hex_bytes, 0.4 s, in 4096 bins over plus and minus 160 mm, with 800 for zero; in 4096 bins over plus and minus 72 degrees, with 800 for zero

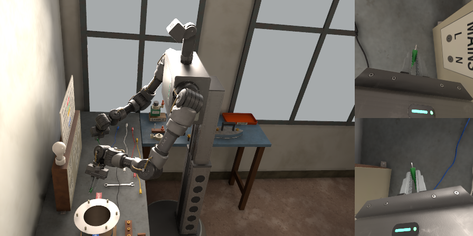R -382 1235 1655, -26 89 37, 86 4 51, 12. L -314 1243 1213, -20 88 -42, -97 -12 21, 12. Base. Camera 1317, 6 52 85, 99 -12 0

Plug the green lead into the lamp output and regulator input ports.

62465747F9417E3600FFF92681564165578E9D3FFF800800800
